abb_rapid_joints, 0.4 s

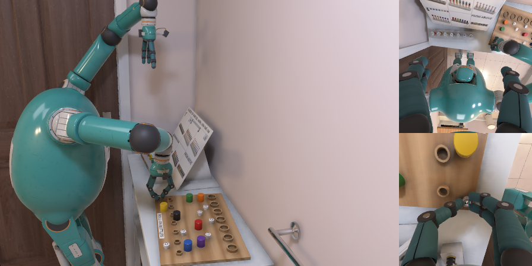R joints 81 76 -87 129 -94 71 69, 321 -238 33, -7 1 -100, -100 0 7, 8, tips 0 -12 143, 12 13 145, -12 13 145. L joints 148 37 -84 62 -42 114 -24, 340 -4 528, 0 0 -100, 0 -100 0, 126, tips 0 75 145, 12 -74 147, -12 -74 147. Torso joints 487. Base. Camera 30 -1487 723, 32 89 -32, 94 -33 3
T_ROB_R: MoveAbsJ [80.6,75.9,-87.2,128.6,-93.7,71.1,69.4], vmax, fine, tool0;
T_ROB_R: g_MoveTo 8.0;
T_ROB_R: Set_thumb [0.0,-11.9,143.1];
T_ROB_R: Set_index [11.5,13.2,145.0];
T_ROB_R: Set_middle [-11.5,13.2,144.8];
T_ROB_L: MoveAbsJ [147.6,36.6,-84.1,61.7,-41.9,113.7,-24.0], vmax, fine, tool0;
T_ROB_L: g_MoveTo 126.1;
T_ROB_L: Set_thumb [0.0,75.1,145.4];
T_ROB_L: Set_index [11.5,-74.1,146.5];
T_ROB_L: Set_middle [-11.5,-74.1,146.5];
Set_torso [486.7];
Set_base [0.0,0.0,0.0];

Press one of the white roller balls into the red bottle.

T_ROB_R: MoveAbsJ [89.6,74.5,-83.3,129.4,-83.5,77.6,72.4], vmax, fine, tool0;
T_ROB_R: g_MoveTo 0.0;
T_ROB_R: Set_thumb [0.0,0.3,137.6];
T_ROB_R: Set_index [11.5,1.8,140.8];
T_ROB_R: Set_middle [-11.5,2.7,140.8];
T_ROB_L: MoveAbsJ [147.5,36.7,-84.1,61.7,-41.9,113.7,-24.1], vmax, fine, tool0;
Set_base [-0.2,-0.2,0.0];
